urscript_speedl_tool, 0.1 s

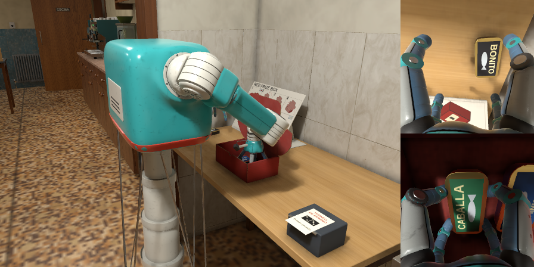R 220 587 1224, 0 100 1, 30 -1 95, 66, tips 0 -40 123, 38 0 123, 0 40 123, -39 0 123. L 66 501 1648, 0 100 -2, -98 0 21, 125, tips 0 69 123, 69 0 123, 0 -69 123, -69 0 123. Base. Camera 607, 0 34 94, 100 1 0

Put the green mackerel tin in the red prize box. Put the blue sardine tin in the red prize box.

speedl(in_tool([0.000, 0.000, 0.000, 0.00, 0.00, 0.00]), a=5) # right
rq_move(151) # right
set_thumb([0.000, 0.000, 0.000]) # right
set_index([0.000, 0.000, 0.000]) # right
set_middle([0.000, 0.000, 0.000]) # right
set_ring([0.000, 0.000, 0.000]) # right
speedl(in_tool([-0.140, 0.095, 0.107, 0.02, -0.09, -0.19]), a=5) # left
rq_move(2) # left
set_thumb([0.000, 0.000, 0.000]) # left
set_index([0.000, 0.000, 0.000]) # left
set_middle([0.000, 0.000, 0.000]) # left
set_ring([0.000, 0.000, 0.000]) # left
set_base([0.000, 0.000, 0.00])
